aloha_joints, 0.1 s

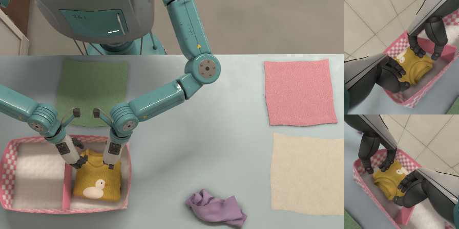R joints 99 27 -104 92 62 -51 69, 577 -47 858, -12 16 -98, 97 23 -9, 23, tips 15 28 124, 21 66 125, 4 66 125. L joints 77 27 -73 93 49 -69 55, 579 52 858, -11 -16 -98, -97 22 8, 22, tips 15 -28 124, 21 -65 125, 4 -66 125. Torso joints 242. Base. Camera 731 261 2042, -23 0 -97, 0 100 0
[1.341, 0.466, -1.272, 1.619, 0.861, -1.200, 0.967, 0.23, 0.015, -0.028, 0.124, 0.021, -0.065, 0.125, 0.004, -0.066, 0.125, 1.727, 0.465, -1.808, 1.612, 1.086, -0.892, 1.200, 0.24, 0.015, 0.028, 0.124, 0.021, 0.066, 0.125, 0.004, 0.066, 0.125, 0.242, 0.000, 0.000, 0.000]

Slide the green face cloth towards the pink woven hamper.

[1.359, 0.467, -1.260, 1.630, 0.880, -1.224, 0.965, 0.23, 0.015, -0.028, 0.124, 0.021, -0.066, 0.126, 0.004, -0.066, 0.125, 1.762, 0.468, -1.814, 1.622, 1.120, -0.899, 1.194, 0.24, 0.015, 0.027, 0.124, 0.021, 0.066, 0.125, 0.004, 0.065, 0.125, 0.241, 0.000, 0.000, 0.000]
